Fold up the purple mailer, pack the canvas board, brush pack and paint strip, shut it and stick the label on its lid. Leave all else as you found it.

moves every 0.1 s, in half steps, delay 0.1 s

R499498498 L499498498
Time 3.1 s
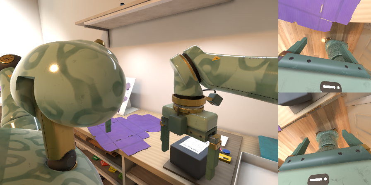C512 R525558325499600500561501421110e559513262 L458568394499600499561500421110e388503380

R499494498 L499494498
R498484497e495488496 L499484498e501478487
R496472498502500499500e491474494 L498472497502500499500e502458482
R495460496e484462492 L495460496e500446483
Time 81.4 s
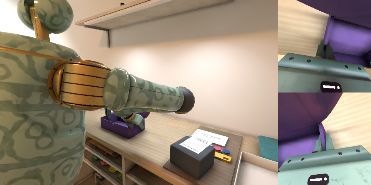C512 R502593441543574551576501435010e534532371 L450587464500600500576500435009e380524482

R501532502
R502530503503500498509
hold
hold
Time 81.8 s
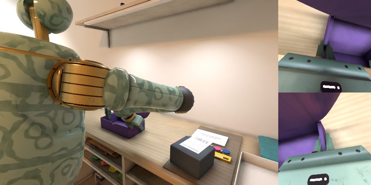C512 R502594440542576550576501435011e534532371 L450587464500600500576500435009e380524482

hold
hold
hold
hold
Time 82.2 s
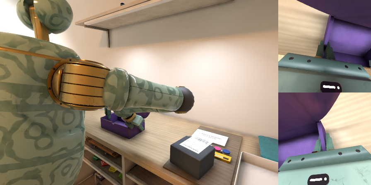C512 R502594440542576549576501435010e534532371 L450587464500600500576500435009e380524482

hold
hold
hold
R502524503505500494534
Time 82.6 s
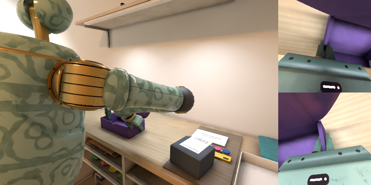C512 R502594440542576549576501435010e534532371 L450587464500600500576500435009e380524482

R502526503
R503528505
hold
hold
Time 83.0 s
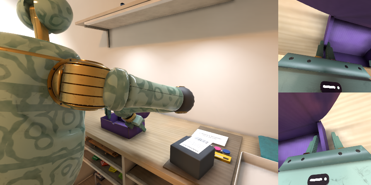C512 R502594440541577549576501435044e534532371 L450587463500600500576500435009e380524482

R505530504
hold
R505526504
R505506504
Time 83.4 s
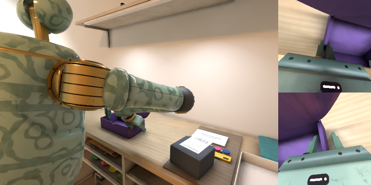C512 R502594440541577549576501435044e534532371 L450587463500600500576500436009e380524482

R505484504
R503482505
hold
R500498500
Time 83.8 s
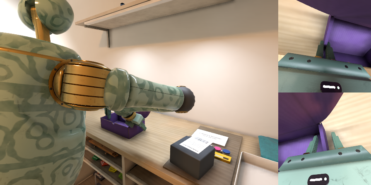C512 R502592441543575550576501435044e534532371 L450587464501600500576499435009e380524482

hold
R499496498498500501540 L496510501
R491474491489500508540 L496506501
R484450482480500517540e513450501 L496500501
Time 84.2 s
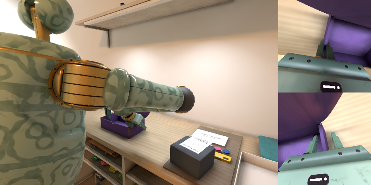C512 R502591440543576550576500435068e535530371 L450587464501600500576499435009e380524482

R481438474474500521527e514436500
R484438464472496523500 L500500500
R508444440475480513500
R541450416479460505500
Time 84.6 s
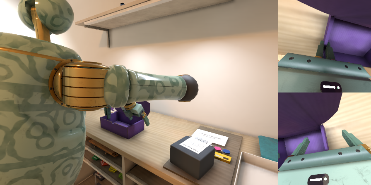C512 R499578434530588536578500437110e539518366 L450587464500600500576500435009e380524482

R569460414480448500500
R588472427480444500500
R604488453480444497500
R617500475482446498500
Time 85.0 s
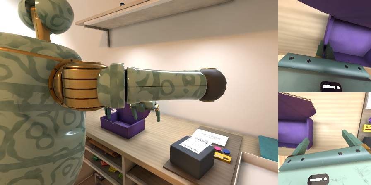C512 R512571419518593533593494465110e546515345 L450587464500600500576500435009e380524482

R621506487482448498500
R623508490483448497500
R623508490482448496500
R623508490482448496500 L499500498
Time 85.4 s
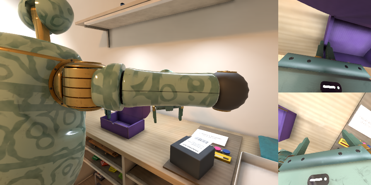C512 R537572415507596525600491504110e547516330 L450587464500600500576500435009e380524482

R623508490482448496500
R623510490483448497500
R622520489483448497500
R619532491482448496500
